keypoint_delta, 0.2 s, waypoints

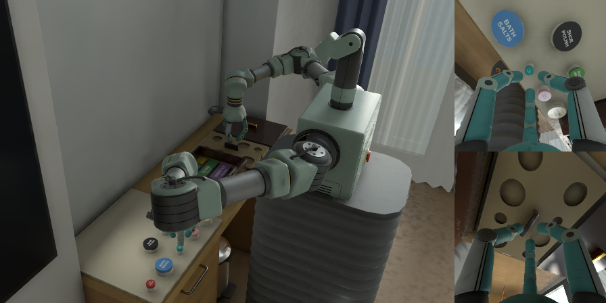R 68 912 1586, 0 100 0, 43 0 90, 26, tips 0 -21 147, 18 10 147, -18 10 147. L -90 912 1001, 0 100 0, -92 0 40, 29, tips 0 23 147, 19 -11 146, -19 -11 147. Base. Camera 985, 3 52 85, 100 -5 0

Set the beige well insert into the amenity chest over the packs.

R500500500498500496502500505t500499500i500500500m500500500 L499508496495500501504501497t500500499i500500500m500500500 B500500500
